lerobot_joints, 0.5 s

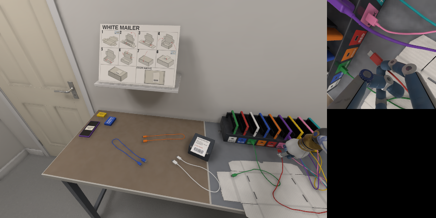R joints -111 -71 -112 63 125 -58 -20, 614 -378 64, 39 4 -92, -92 -8 -39, 12, tips 0 28 102, 5 4 143, -7 3 144. Torso joints 532. Base. Camera 26 165 721, 79 13 -60, 17 -99 0
{"j1.pos": -111.1, "j2.pos": -71.5, "j3.pos": -112.2, "j4.pos": 63.0, "j5.pos": 125.1, "j6.pos": -58.0, "j7.pos": -20.1, "grip.pos": 9, "thumb_x.pos": 0.0, "thumb_y.pos": 28.5, "thumb_z.pos": 101.5, "index_x.pos": 4.6, "index_y.pos": 4.3, "index_z.pos": 143.1, "middle_x.pos": -7.4, "middle_y.pos": 2.9, "middle_z.pos": 143.9, "t1.pos": 531.8, "forward.pos": 0.0, "left.pos": 0.0, "turn_left.pos": 0.0}

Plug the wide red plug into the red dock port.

{"j1.pos": -113.9, "j2.pos": -73.6, "j3.pos": -112.5, "j4.pos": 59.0, "j5.pos": 124.2, "j6.pos": -58.0, "j7.pos": -20.6, "grip.pos": 6, "thumb_x.pos": 0.0, "thumb_y.pos": 28.2, "thumb_z.pos": 101.0, "index_x.pos": -6.0, "index_y.pos": 1.6, "index_z.pos": 136.8, "middle_x.pos": -0.1, "middle_y.pos": 3.1, "middle_z.pos": 140.9, "t1.pos": 531.8, "forward.pos": -0.1, "left.pos": -0.2, "turn_left.pos": 0.0}
